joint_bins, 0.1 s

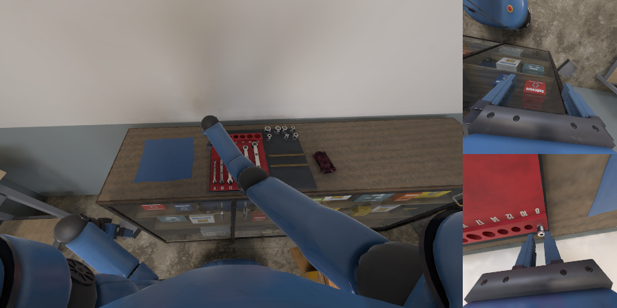R joints -27 49 44 -17 -62 31, 757 60 1072, 57 0 -82, 0 100 0, 21. L joints 54 -8 123 6 -111 -52, 278 450 1003, 12 0 -99, 0 100 0, 94. Torso joints 825. Base. Camera 105 -3 1743, 60 -3 -80, -5 -100 0

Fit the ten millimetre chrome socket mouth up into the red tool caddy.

134 120 144 132 121 119 75 128 128 128 128 128 128 255 128 128 128 128
